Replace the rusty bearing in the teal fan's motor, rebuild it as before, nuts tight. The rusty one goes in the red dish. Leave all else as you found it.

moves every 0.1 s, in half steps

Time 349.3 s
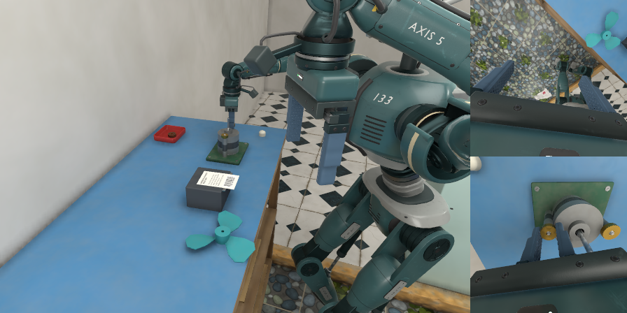C530 R495636550499600500486500401024e560582589 L525559351500600500480500598110e592536345

R500500500499624498500e500494500 Le501500502
R500500500499622498500
R500500500500622500500
R500500500500624500500
R500500500500624500500
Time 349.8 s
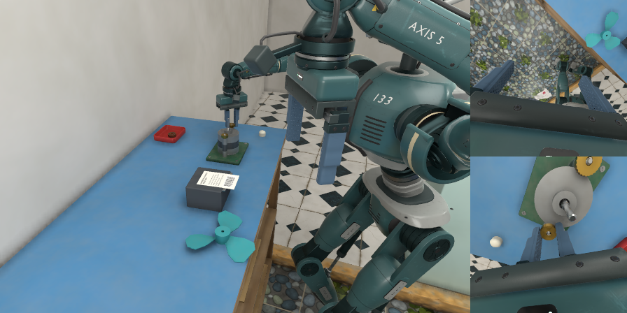C530 R495636550500600500409500458024e559582589 L525559351500600500480500598110e592536345

R500500500500624500500
R500500500500624500500
R500500500500614500500
R500500500500574500500
hold
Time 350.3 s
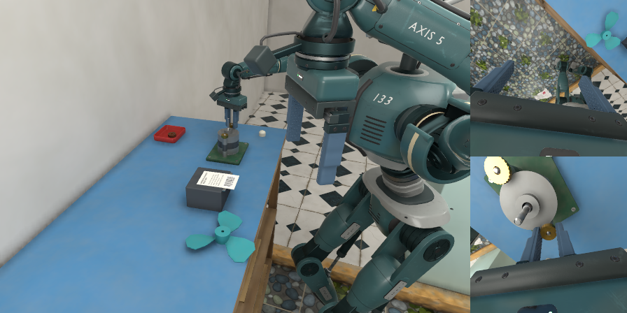C530 R495636550500600500421500562024e560582589 L525559351500600500480500598110e592536345

hold
hold
R500500500500450500511
R500500500500402500500
R500500500500380500500e498494501
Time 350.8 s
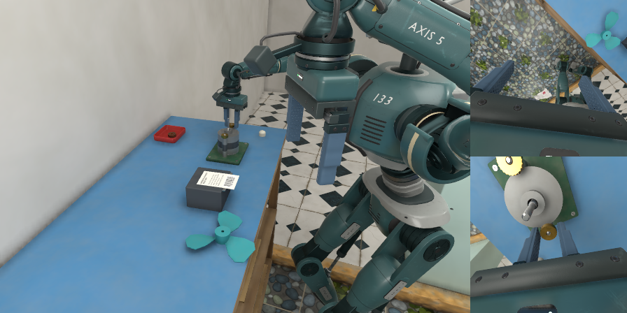C530 R495636550500600500406500534035e559582589 L525559351500600500480500598110e592536345

R500500500500378500500
R500500500500378500500
R500500500500376500500
R500500500500376500500
R500500500500378500500
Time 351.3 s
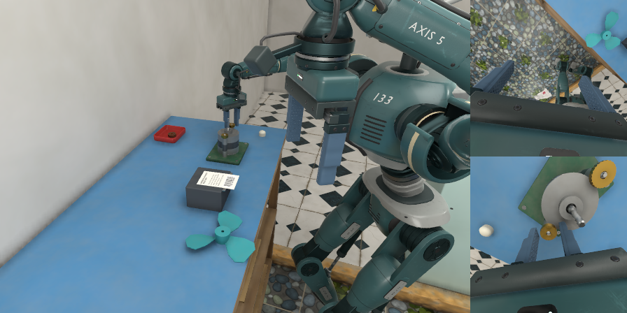C530 R495636550500600500428500430035e559582589 L525559351500600500480500598110e592536345

R500500500498378501500
R500500500498378501500
R500500500500378500500
R500500500501376502500
R500500500501378502500e500494503
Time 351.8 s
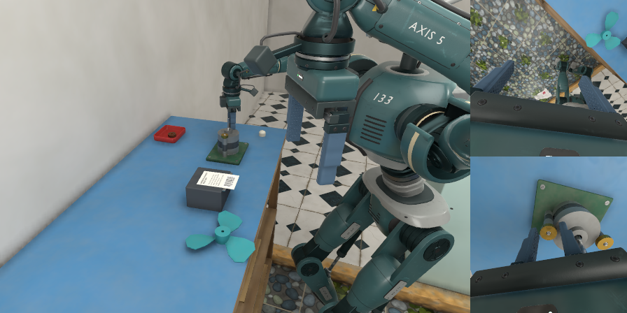C530 R495636550500600500520500402035e560582589 L525559351500600500480500598110e592535345

R500500500500378500500
R499500498500378500500
R500500500500378500500
R500500500500378500500
R500500500500378500500
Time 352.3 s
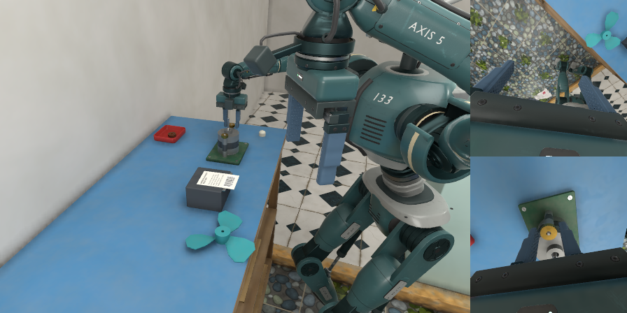C530 R495636550499600500599501485035e560582589 L525559351500600500480500598110e592535345

R500500500500376500500
R500500500500376500500
R500500500500378500500
R500500500500378500500e500494500 Le501500502
R500500500500378500500
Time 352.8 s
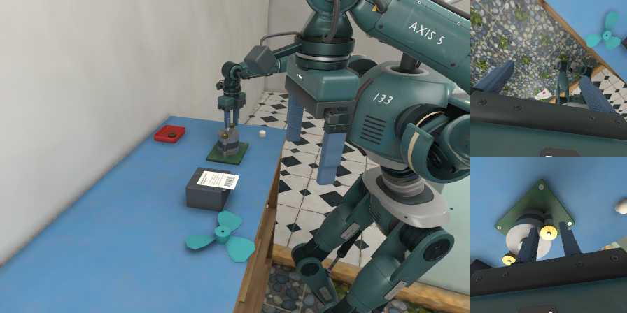C530 R495636550500600500556501583035e559582589 L525559351500600500480500598110e592535345

R500500500500386500465
R500500500500424500500
R500500500500474500500
R500500500500540500500
R500500500500590500500
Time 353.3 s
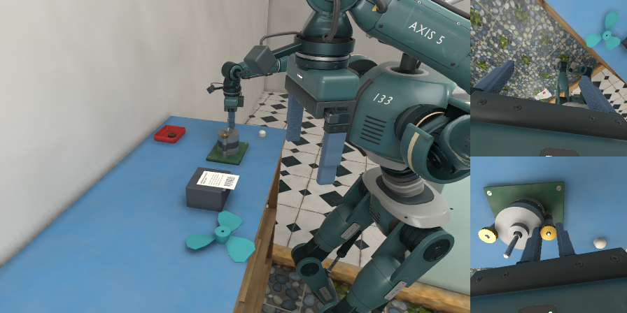C530 R495636550500600499516501599024e560582589 L525559351500600500480500598110e592535345

R500500500500614500500
R500500500500620500500
R500500500500620500500
R500500500500618500500
R500500500500618500500
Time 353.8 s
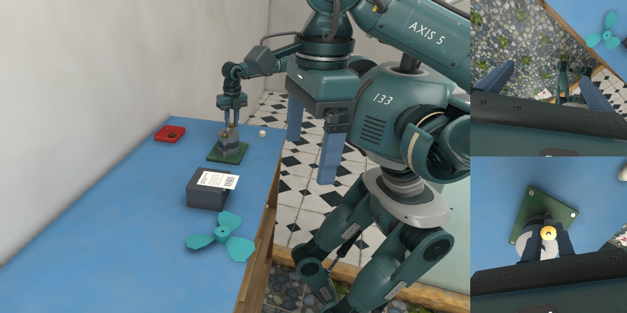C530 R495636550499600500590501544024e560582589 L525559351500600500480500598110e592535345

R500500500500620500500e499494498 Le501500502
R500500500500620500500
R500500500500620500500
R500500500500618500500
R500500500499618498500
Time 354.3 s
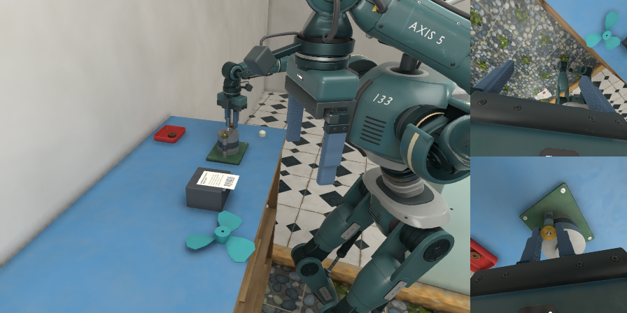C530 R495636550499600500581501441024e560582589 L525559351500600500480500598110e592535346

R500500500499618498500
R500500500500620500500
R500500500500620500500
R500500500500620500500
R500500500500620500500
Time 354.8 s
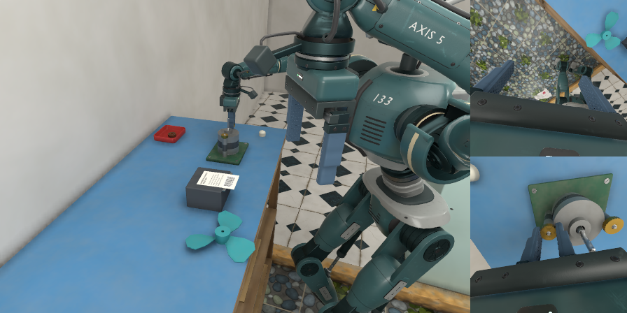C530 R495636550499600500486500401024e559582589 L525559351500600500480500598110e592535346

R500500500500620500500e500494503
R500500500500618500500 Le497506497
R500500500500618500500
R500500500500620500500
R500500500500622500500
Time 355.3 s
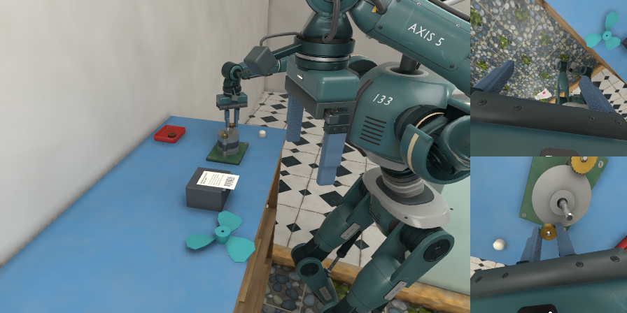C530 R495636550500600500406500465024e559582589 L525559351500600500480500598110e592536345

R500500500500622500500
R500500500500614500500
R500500500500574500500
R500500500500532500500
hold
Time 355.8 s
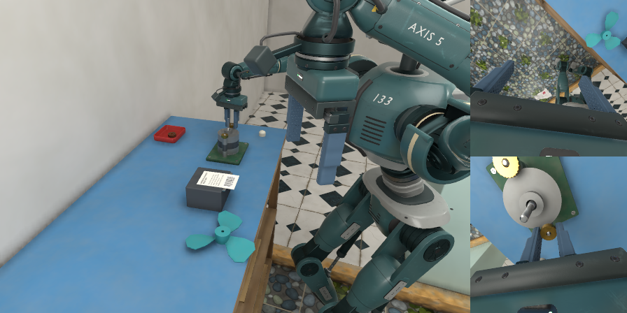C530 R495636550499600500412499548025e559582589 L525559351500600500480500598110e592536345

hold
R500500500500520500500
R500500500500536500500
R500500500500530500500
hold
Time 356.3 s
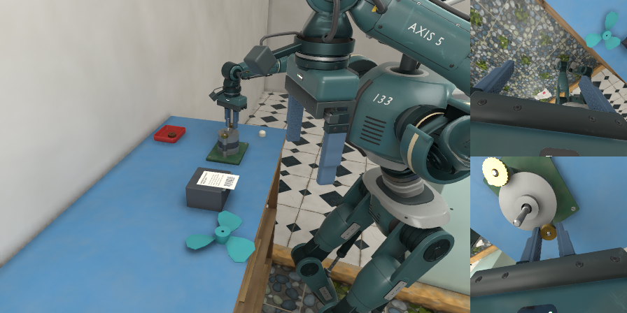C530 R495636550499600500422500562025e559582589 L525559351500600500480500598110e592536345

hold
R500500500500500500511
hold
hold
hold
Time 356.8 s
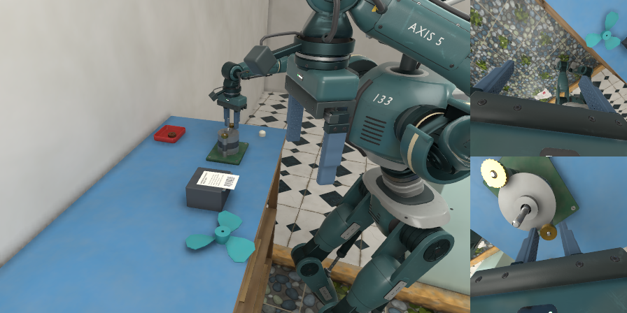C530 R495636550499600500423499563035e559582589 L525559351500600500480500598110e592536345

R500498500
R500486500
R500466500
R500438497e497484500 Le500500500
R500418490500496500500
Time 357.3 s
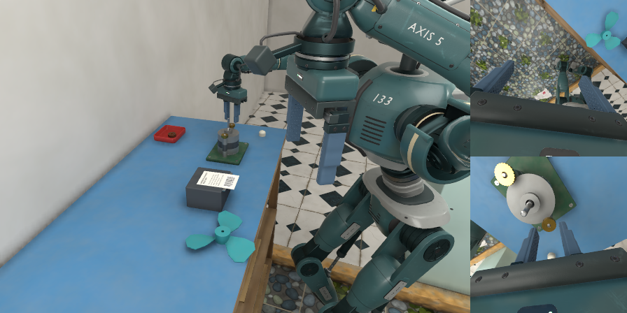C530 R495627549499600500422499563035e559581588 L525559351500600500480500598110e592536345

R498420463500474500500
R497436430500450500500
R495460399500432500500
R495480380500424500506
R494494373500422500500
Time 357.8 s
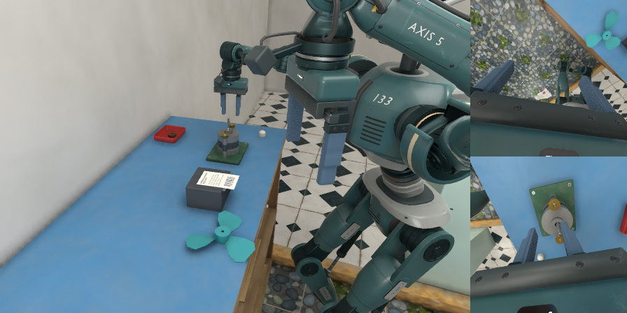C530 R494614526499600500401499515041e546578581 L525559351500600500480500598110e592536345

R496502372500422500507e423492437 Le500500500
R496508372500420500500e426494431
R494508373500420500506e427496420 Le500500500
R494510373500422500500e433496415
R494508373500422500503e436498403
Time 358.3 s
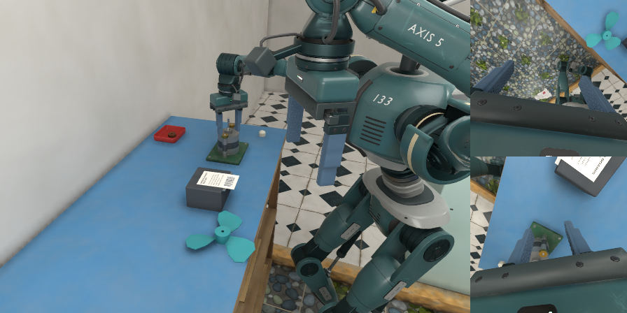C530 R493616496499600500413500452053e527577561 L525559351501600500480500598110e592536345

R495506370500420500500
R496510372500420500500
R494510373498420501500
R494510373498422501500
R494510373500422500500
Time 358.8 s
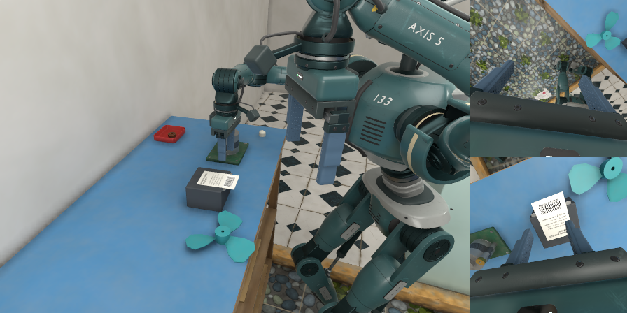C530 R492618458500600500474500403056e515577532 L525559351500600500480500598110e592536345

R494512373500420500500
R494520373498420501500
R495532377498420501500
R494554389498420501500
R493572403498422501500
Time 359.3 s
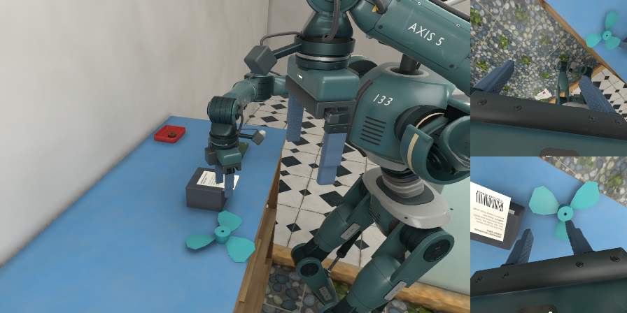C530 R492626429500600500539500408056e516579500 L525559351500600500480500598110e592536345

R494588430500428500500
R496592457500436500500
R496574480498452501500
R498548494498470501500
R497522500498486501500
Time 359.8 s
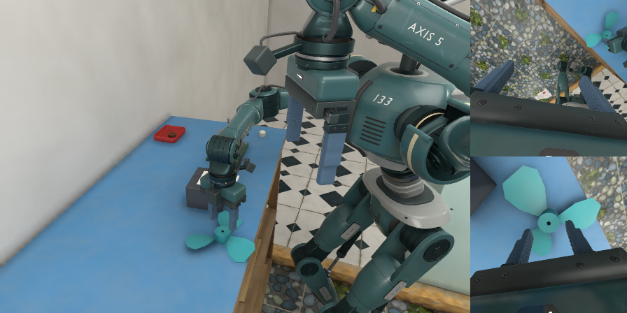C530 R491646418500600500580500440056e520588487 L525559351500600500480500598110e592536345

R498508501
hold
hold
R500514500
R500528500
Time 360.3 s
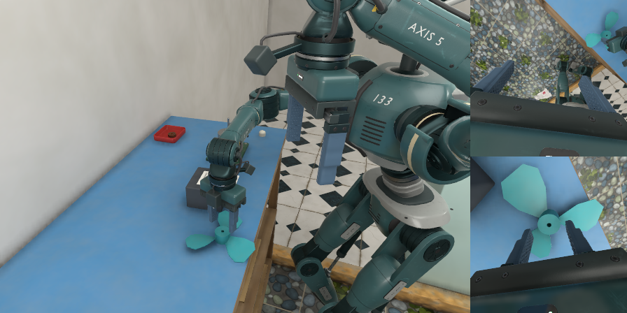C530 R491648418499600500580501440056e520589487 L525559351500600500480500598110e592536345

R500536500
R500532500
R500520500
hold
hold
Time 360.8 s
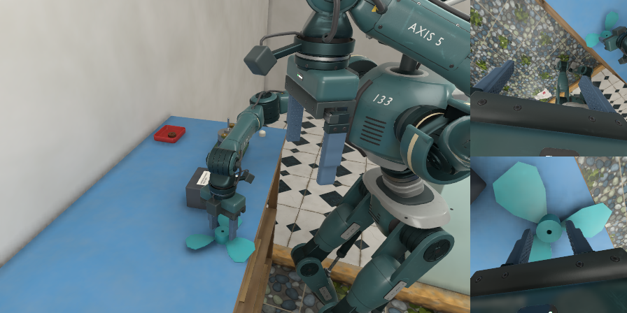C530 R491653418499600500580501440056e521592487 L525559351500600500480500598110e592536345

R502500499500500500460
R502500499500500500460
R500500500500500500460
R500500500500500500460
R500500500500500500490
R500500500500500500490
R500500500500500500490
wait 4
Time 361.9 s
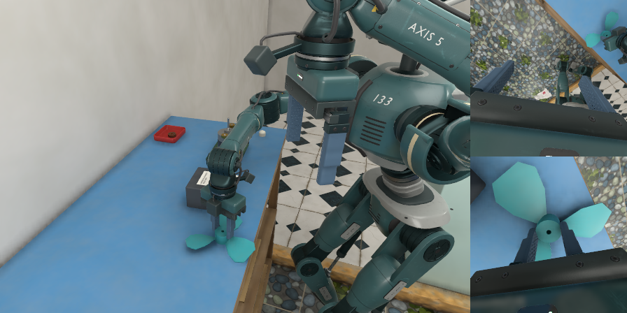C530 R491653418499600500580501440038e521592487 L525559351500600500480500598110e592536345

R500484500500500500507
R500464500
R500444500
R498430501
R500408500
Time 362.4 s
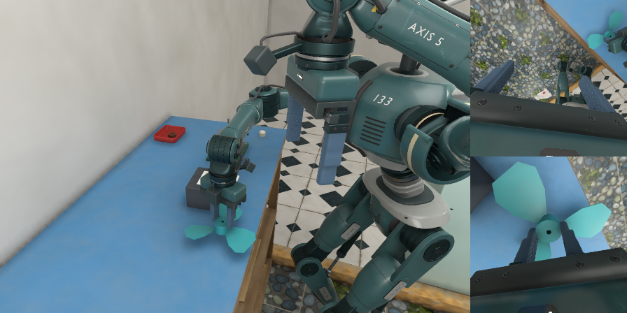C530 R491643418499600500580501440038e520586488 L525559351500600500480500598110e592536345

R500396503
R500404513500498500500
R501424533
R501444571502494499500
R502458607502490499500
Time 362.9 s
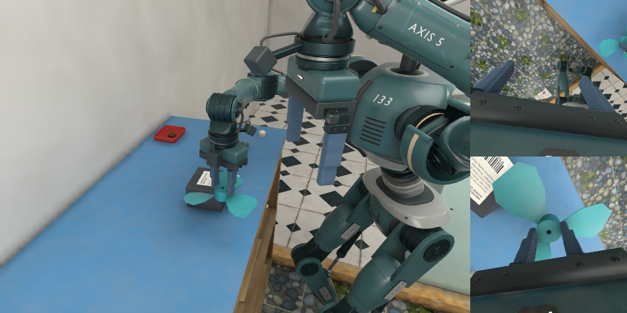C530 R491622422499600500581501441038e517575496 L525559351500600500480500598110e592536345

R501472628499488498500
R502484635500486497500
R502490638502486499500
R503492640502486499500
R503492640502488499500
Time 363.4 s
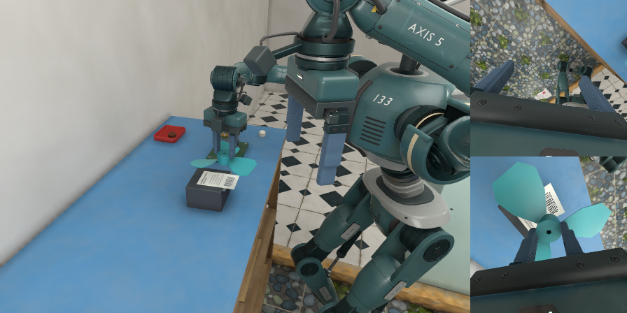C530 R491615460499600499588501452038e515575531 L525559351500600500480500598110e592536345

R502492638502488499500
R502492638502488499500
R502492638502486499500
R503492637502486499500
R503492637500488500500
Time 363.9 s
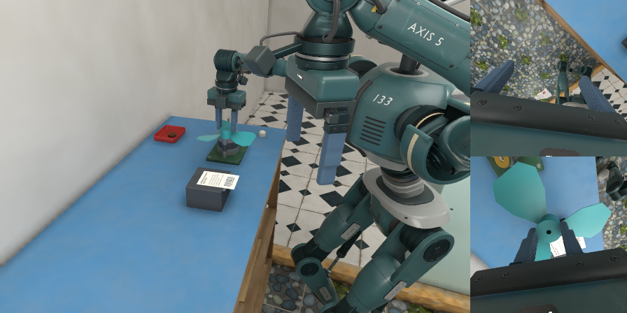C530 R491613496499600500593501463038e527577561 L525559351500600500480500598110e592536345

R502492638500488500500
R502492635502488499500
R501498628502488499500
R501502618502488499500
R501510587500492500500
